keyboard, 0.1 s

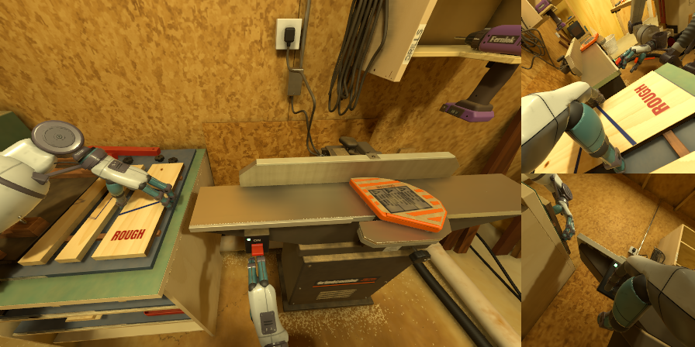R -14 576 214, -13 49 86, -8 -87 49, 50, tips 21 22 153, 30 93 155, 6 93 154. L -372 433 364, -1 100 0, -100 -1 -8, 119, tips 21 8 153, 30 -134 150, 6 -134 152. Base. Head 0 40. Camera 1259, 0 64 77, 100 0 0

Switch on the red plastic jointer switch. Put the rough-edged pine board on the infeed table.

R> z3 L> x13
